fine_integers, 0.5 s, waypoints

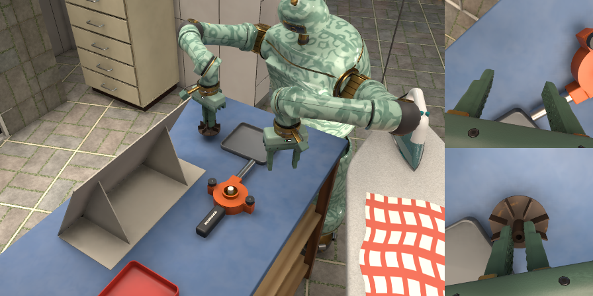R 568 -30 887, 1 0 -100, 11 -99 0, 15. L 555 301 930, 0 1 -100, 86 -51 -1, 60. Base. Camera 1200 868 1722, -46 -60 -66, -79 61 0
56762,-2991,88668,-31336,-1688,-113,1460,55483,30085,92968,-27196,-15548,-45,5956,0,0,0

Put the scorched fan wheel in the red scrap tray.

55548,-9855,98630,-30625,6971,-135,0,55433,30075,92922,-27192,-15551,-45,5956,-3,15,0
